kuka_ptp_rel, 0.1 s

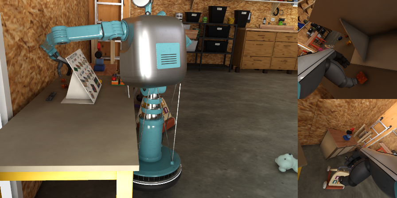R joints 62 54 -19 121 57 -108 40, 500 -329 1036, 0 0 -100, 100 -9 0, 40, tips 15 19 124, 21 74 125, 4 74 125. L joints 74 79 -82 84 126 -62 -83, 446 436 815, 0 0 -100, -32 95 0, 48, tips 15 -15 124, 21 -78 125, 4 -79 125. Torso joints 238. Base. Camera -1288 976 1223, 77 -56 -31, -58 -81 5

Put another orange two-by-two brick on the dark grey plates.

R: PTP_REL {A1 -0.04, A2 0.03, A3 0.02, A4 -0.03, A5 0.01, A6 0.05, A7 -0.03}
R: GRIP(40.3)
L: PTP_REL {A1 -1.33, A2 -0.64, A3 -0.25, A4 -0.75, A5 0.43, A6 1.45, A7 -0.58}
L: GRIP(47.8)
